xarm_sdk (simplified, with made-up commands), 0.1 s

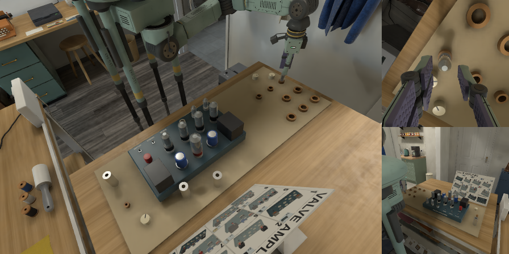R 646 320 90, 0 0 -100, 47 -88 0, 33. Base. Camera 925 -458 655, -50 38 -77, 71 70 -12
arm.set_servo_cartesian([646.2, 319.9, 90.4, -179.8, -0.1, 28.2])
arm.set_gripper_position(233)
base.move(0.0, 0.0, 0.0)

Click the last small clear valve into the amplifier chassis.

arm.set_servo_cartesian([646.2, 319.9, 64.4, -179.7, -0.2, 27.2])
arm.set_gripper_position(212)
